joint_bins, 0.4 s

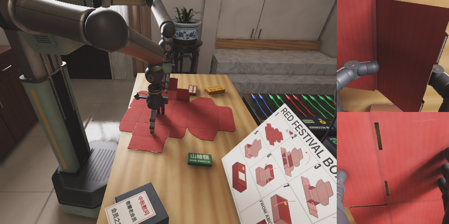R joints 89 22 -119 101 -61 -6 78, 467 -103 17, 0 1 -100, 1 100 1, 126, tips 0 -74 145, 23 72 146, 0 71 146, -23 71 147. L joints 88 42 -115 108 -66 -9 63, 460 225 34, 0 1 -100, 1 100 1, 34, tips 0 28 128, 23 -102 130, 0 -25 129, -23 -102 130. Torso joints 729. Base. Camera 618 -817 586, -10 81 -58, 99 15 3

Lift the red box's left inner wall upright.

126 127 127 126 129 127 127 228 128 128 128 128 128 128 128 128 128 128 128 128 132 95 124 122 102 124 160 38 128 126 128 128 133 132 128 132 127 128 133 132 132 128 128 128
